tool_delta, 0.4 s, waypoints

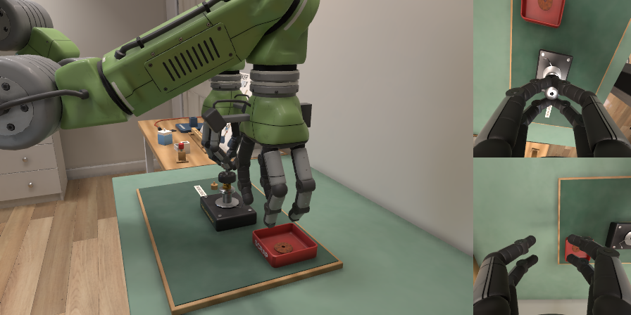R 47 205 416, 0 100 0, -38 0 93, 50, tips 18 -33 146, 18 33 146, -18 33 147, -18 -33 146. L -20 228 658, 0 100 0, -85 0 -53, 0, tips 19 4 147, 18 -7 146, -18 -7 146, -18 4 147. Base. Camera 369, 0 32 95, 100 0 0

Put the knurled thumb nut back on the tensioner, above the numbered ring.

R500500500500500500499t500501500i500499500m500500500r500500500 L500500511500500500500t500491496i500515492m500514493r500485492 B500500500
